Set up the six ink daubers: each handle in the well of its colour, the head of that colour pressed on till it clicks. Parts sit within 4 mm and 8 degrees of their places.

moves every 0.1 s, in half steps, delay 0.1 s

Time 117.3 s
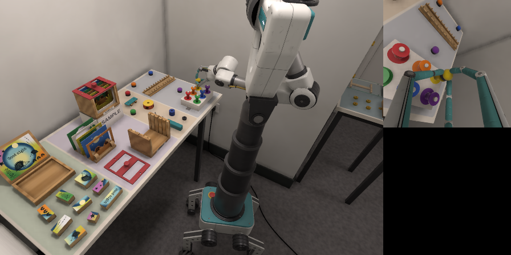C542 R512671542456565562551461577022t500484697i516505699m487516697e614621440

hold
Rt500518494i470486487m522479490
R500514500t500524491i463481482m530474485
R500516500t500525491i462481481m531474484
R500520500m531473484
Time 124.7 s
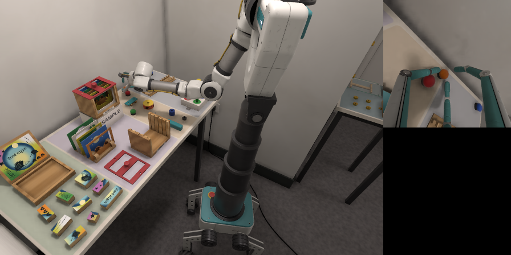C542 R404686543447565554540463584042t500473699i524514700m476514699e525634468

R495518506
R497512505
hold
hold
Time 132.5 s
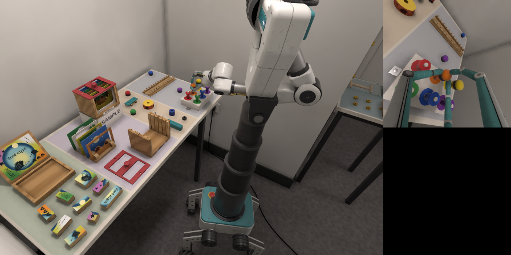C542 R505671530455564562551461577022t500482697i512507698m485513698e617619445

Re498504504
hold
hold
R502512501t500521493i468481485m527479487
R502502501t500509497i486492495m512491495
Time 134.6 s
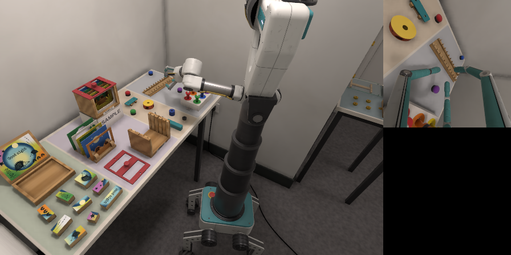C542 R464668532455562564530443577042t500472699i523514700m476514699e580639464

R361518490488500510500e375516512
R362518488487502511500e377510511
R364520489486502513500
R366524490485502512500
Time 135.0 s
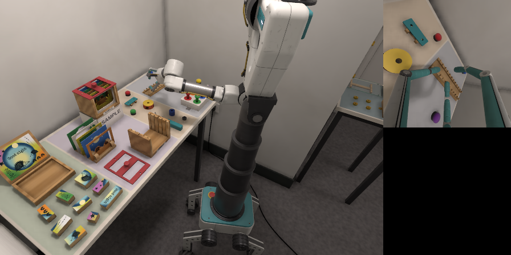C542 R444671531453564561533448579042t500472699i523514700m476514699e564641465

R371528492485502512500
R382530493487502511500e400488511
R401534496488500510500
R423536501491498509500
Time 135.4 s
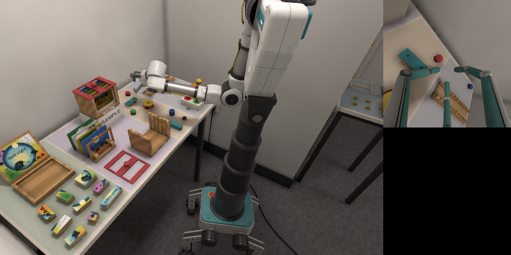C542 R420676529449565556538458583042t500472699i523514700m476514699e542640466

R449532503
R469528504496496503500
R486518502
R493510501499498502500
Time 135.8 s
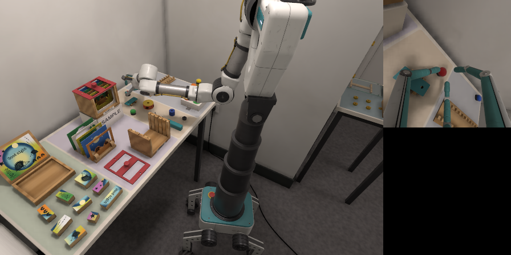C542 R411682530447566553538462584042t500472699i523514700m476514699e537638468

hold
hold
hold
hold
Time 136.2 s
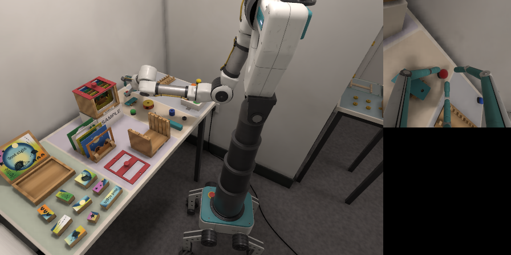C542 R410683530446565553538462585042t500472699i523514700m476514699e537638468

hold
R504496497
R505494498
hold
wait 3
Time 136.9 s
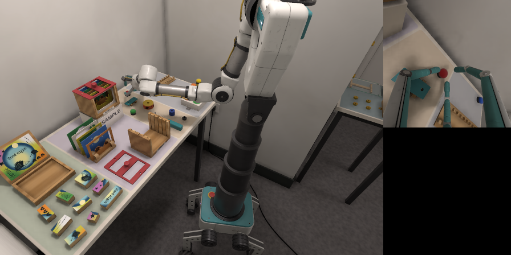C542 R411683530446565553538462585042t500472699i523514700m476514699e537638468

R501504503
R498510508
R495516511501500498500
R493520510
R494522508
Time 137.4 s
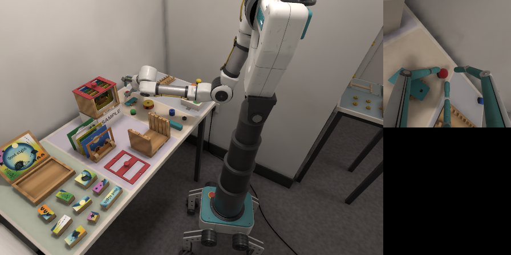C542 R410686532446566553537462585042t500472699i523514700m476514699e536638469

R495522506
R495516504
R496512503
hold
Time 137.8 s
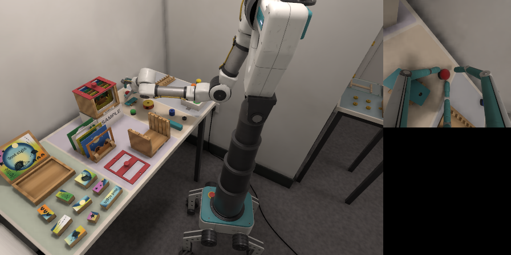C542 R409689533447566553537462585042t500472699i523514700m476514699e534638469

hold
R501498498
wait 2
Rt500505500i495497500m504498500
hold
Rt500505500i495497500m504498500
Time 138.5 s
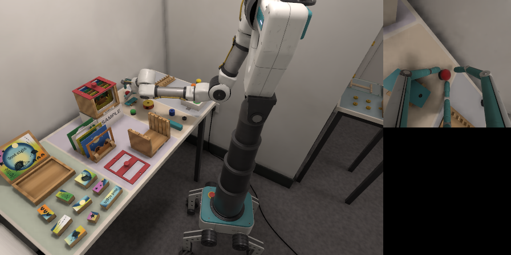C542 R409690533447566553537462585037t500475699i521513700m478513699e534638469

Rt500505500i495497500m504498500
Rt500505500i495497500m504498500
Rt500501500i495497500m499500500
Rt500499500i495497500
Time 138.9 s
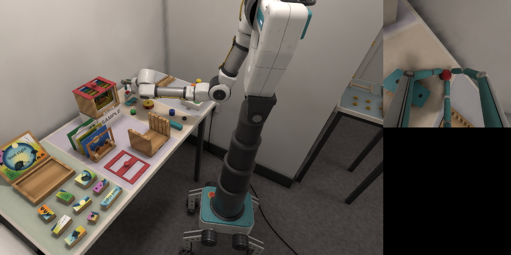C542 R409690533447566553537462585027t500480700i515509700m481512700e534638469

Ri495497500m499499500
Rt500505499i496497498m505496499
Rt500510497i490494495m512493496
Rt500512496i487492494m514492495
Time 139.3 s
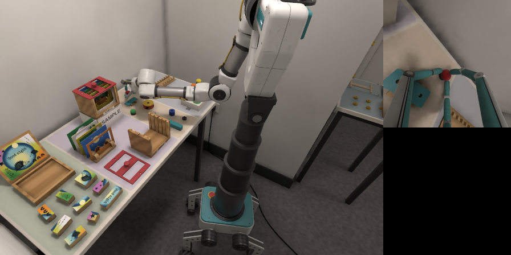C542 R409689533447566553537462585026t500479700i512507700m480511700e534638469

Rt500513496i485491494m516491495
R509486496502500501500t500514496i483490493m518489494
R522468493504498502500
R549454487509498505500e558512496
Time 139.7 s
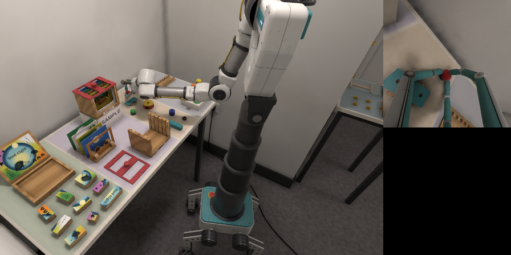C542 R409689533447566553537462585023t500481699i511507699m482511699e536638469

R582450481519496507500i483490493e599518488
R616458476527496509500e635520482
R635468473530494511500t500514495i482489492m519488493e657514475
R643474470530494511500t500517495i479488491m522486492e665504472
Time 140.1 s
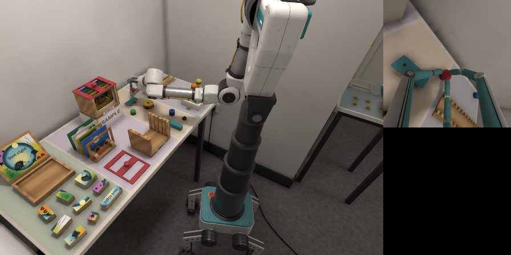C542 R422682531443558558537455581022t500481699i511507699m482511699e554641466

R645476471527496509500t500519494i477487489m524485490e663492471
R645474471520496508500t500519493i476486488m525484489e657480470
R645470471e650472471
R645464471504500502500i476486489e643462472
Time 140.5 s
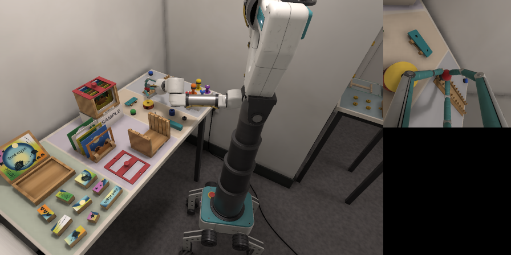C542 R445677527439547564537446576022t500482698i510507699m482511699e580639462

R643460472496502498500e634456475
R638454472488504496500e627448480
R638450472481504493500e622444486
R634450472477506493500t500512497i484491494m518488493e617438491
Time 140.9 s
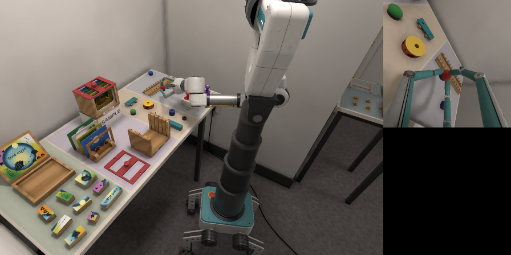C542 R468671523440549563537448577022t500482698i510507699m482511699e602631458

R631452473476506490500e611434494
R618462475478506491500e598434497
R603474479480504492500i483491493
R579492482483504494500
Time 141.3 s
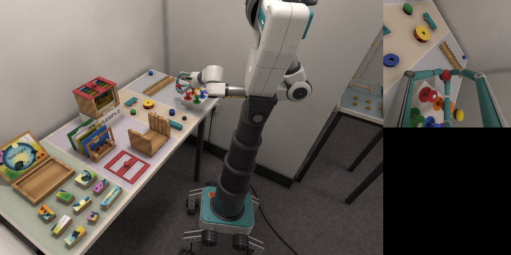C542 R489665518444560557537457582022t500482699i511507699m482511699e619620457

R554506487488502496500
R531512491493502496500
R514510494
R504506497
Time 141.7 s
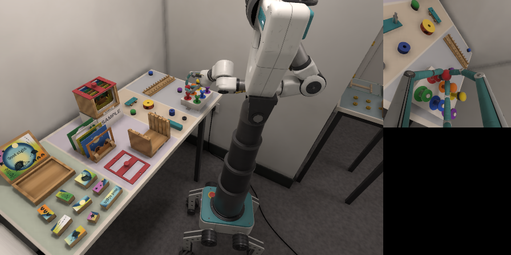C542 R498666516446565553537462585022t500482699i510507699m482511699e625615456

R499504497
hold
hold
hold
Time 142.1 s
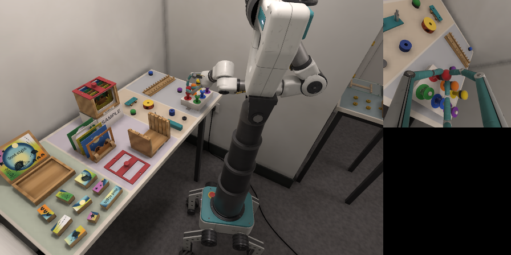C542 R499667516447566553537462585022t500482699i510507699m482511699e625615456

hold
hold
hold
R496500498
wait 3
R498498499
hold
Rt500516495i481489492m522487491
R498502499t500519494i477487490m527484489
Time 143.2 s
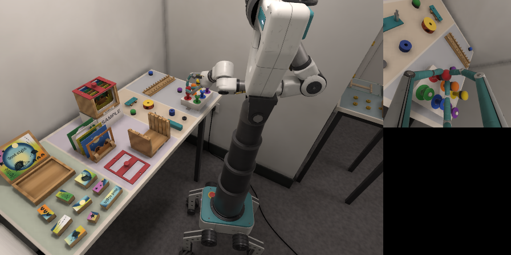C542 R498667516447566553537462585022t500482699i510507699m482511699e624616456

R497506501i476487489m527484488
R497508501t500519493
R497508501
R498508499
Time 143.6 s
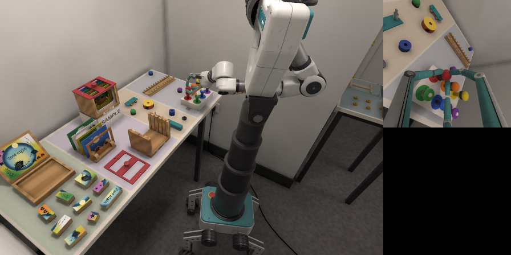C542 R498668517447566553537462585022t500482698i510507699m482512699e624616456

R499508497
R499508497
R499508497
R501508498
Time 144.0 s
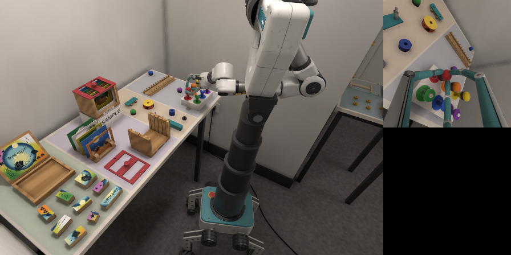C542 R498669517446566553537462585021t500483698i510507699m483512699e624616455

R501510498e503500508
R501512498t500521493i471484486m530479486
R498514499t500524492i468482484m533477484
R500516500t500526490i464481481m536475481
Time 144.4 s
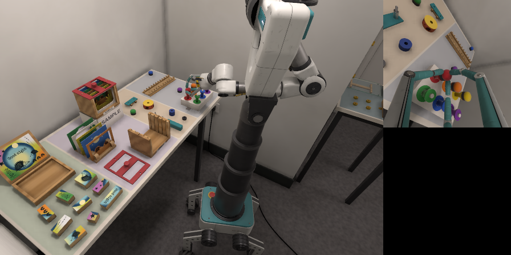C542 R498670517446565553537462584021t500483698i511507699m483512699e624616456

R500518500
R501518498498500499500
R501522498i465482482
R501524498
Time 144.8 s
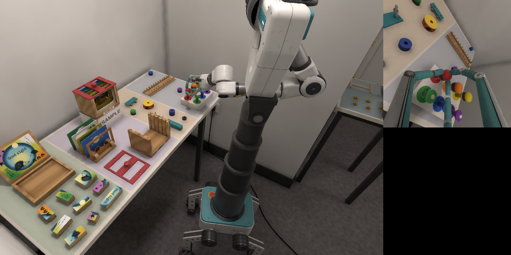C542 R498671517446565554538462584021t500484698i511508699m484513698e624616455

R500526500
Rt500526490i464478481m534476483
R500524500
hold
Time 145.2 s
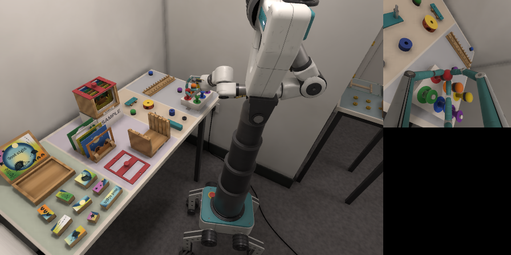C542 R498671517445564554538462584021t500485697i512509699m485514698e623616455

hold
R502512501t500513495i481488492m518487493
R502502501t500499500i499500500m500499500
R500498500i500500501m499500500
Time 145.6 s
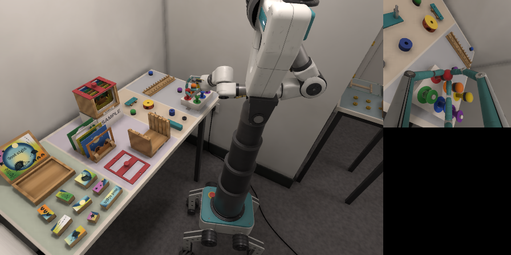C542 R498672517445565553538462584023t500484697i514509699m485515698e624616455

R500496500t500499500i501501500m498500500
Rt500498500m498501500
R499492497t500497500i501501499m498501500
R496472500501500498500t500492501i508504500m495501500e498502517
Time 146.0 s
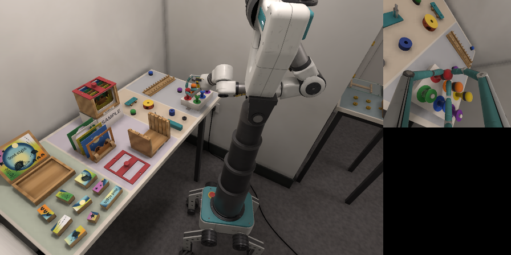C542 R498671517446566553537462585028t500481697i515510699m482516699e624616455

R486454509505500496500t500493502i509504501m495499501e489512530
R460450534509500491500t500494502i507503501m496498501e458538555
R436466564512500486500i502500500e422562577
R425492594508504480500m499499500e390576596
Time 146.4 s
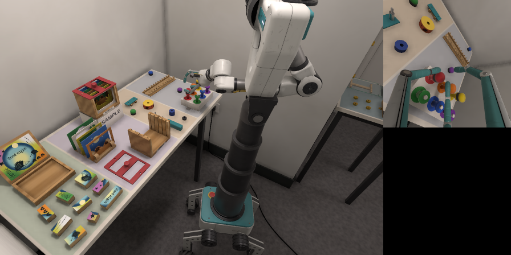C542 R494665521449566555536458583041t500474699i524514700m477514700e619621462

R432520611499510475500e375574602
R451540612488516471500e377562594
R472554603480520474500t500499500e388546582
R486560580479518476500e410530562
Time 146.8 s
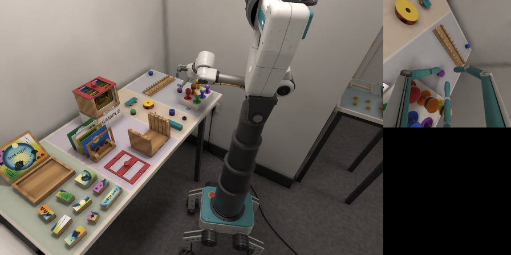C542 R486669537460572557535455582041t500473699i523513699m476514700e604630474

R493564557482516482500e433520542
R497554532489510487500
R499544515493506492500
R500526504
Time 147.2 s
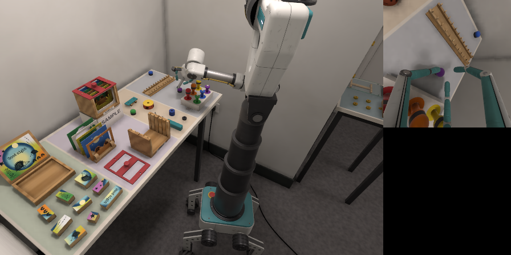C542 R485681547473581552537459583042t500472699i523513699m476514700e590634482

R502514501499502497500
hold
R501500498
hold
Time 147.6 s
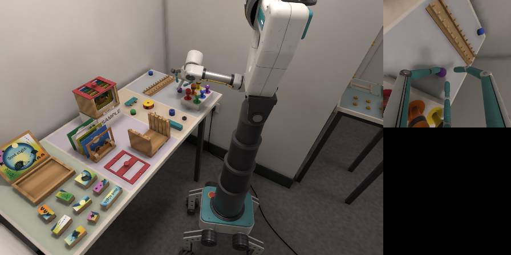C542 R485683547474582552537459583042t500472699i523513699m476514700e589635482

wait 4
R503498499
hold
hold
hold
R500502500
R499510502
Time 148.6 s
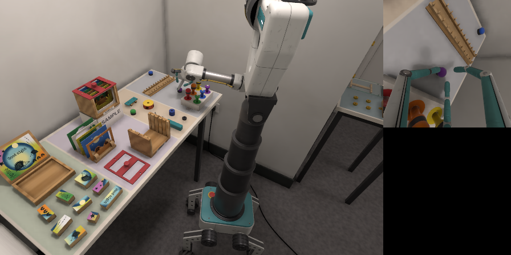C542 R486683547474582552537459583042t500472699i523513699m476514700e590635482

R498516504
R499522502
R500522500
R501522498
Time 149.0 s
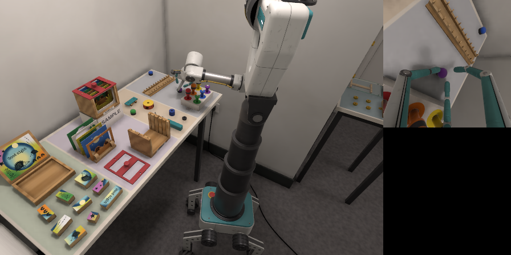C542 R485686548474582552537459583042t500472699i523513699m476514700e589635481

R502518496
R502514496
hold
R501502498
